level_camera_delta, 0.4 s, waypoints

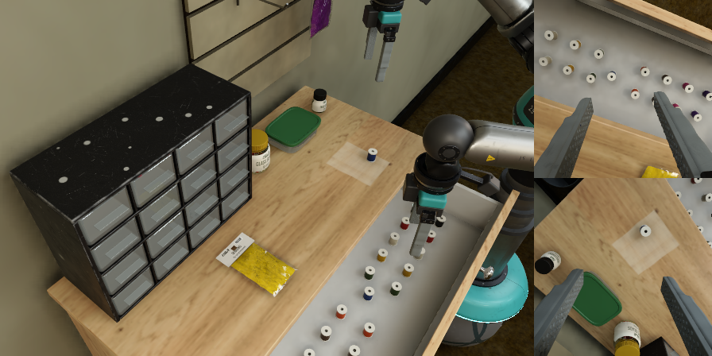R 250 562 907, 0 100 0, 13 0 -99, 80. L 281 666 514, 4 100 1, -20 2 -98, 62. Camera 972, 1 72 70, 100 -2 0

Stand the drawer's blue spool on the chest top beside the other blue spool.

R500500500 L481613527501532501489
